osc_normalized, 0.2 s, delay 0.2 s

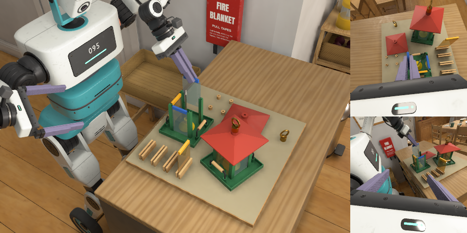R 256 -216 1144, 23 88 -41, 86 -38 -33, 128. L 440 149 1089, 56 5 -83, 8 -100 0, 7. Base. Camera 1001 -635 1878, -45 54 -71, 80 60 -5

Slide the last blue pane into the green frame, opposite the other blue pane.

[0.000, 0.000, 0.000, 0.000, 0.000, 0.000, -1.00, -0.003, -0.003, -0.164, 0.000, 0.000, 0.000, 1.00, 0.000, 0.000, 0.000]
